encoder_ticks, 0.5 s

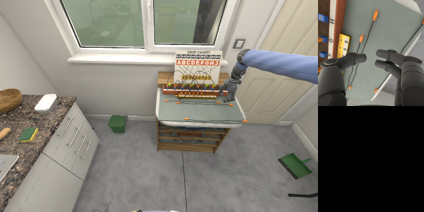R joints 87 43 -107 64 -66 6 -83, 932 -493 969, 8 3 -100, -96 -27 -8, 21, tips 0 -22 159, 15 21 160, -15 21 160. Torso joints 897. Base. Camera 140 -6 1713, 68 2 -73, 2 -100 0
3033,2541,826,2779,1295,2111,1104,21,0,-22,159,15,21,160,-15,21,160,897,0,0,2048

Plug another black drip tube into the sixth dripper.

2982,2578,929,2769,1203,2066,1627,21,0,-23,160,15,22,160,-15,21,160,897,0,0,2049
